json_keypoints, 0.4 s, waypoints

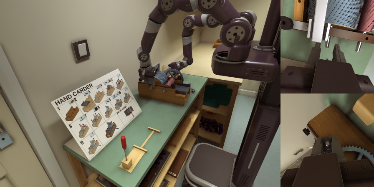R 504 -62 105, 55 76 -35, -49 -4 -87, 23. L 481 174 138, 3 -31 -95, -100 -10 0, 32. Base. Camera -5 954 581, 52 -71 -48, -83 -56 -7
{"right": {"points": [438.0, -153.2, 147.0, 514.8, -61.3, 123.8, 493.3, -63.1, 86.1]}, "left": {"points": [478.1, 211.1, 252.3, 455.2, 171.1, 138.5, 507.4, 176.1, 138.3]}, "base": [0.0, 0.0, 0.000]}

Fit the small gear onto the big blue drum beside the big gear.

{"right": {"points": [436.7, -143.3, 146.8, 507.8, -51.8, 113.8, 497.7, -52.7, 96.1]}, "left": {"points": [478.3, 210.9, 252.2, 455.4, 170.8, 138.4, 507.5, 175.8, 138.2]}}
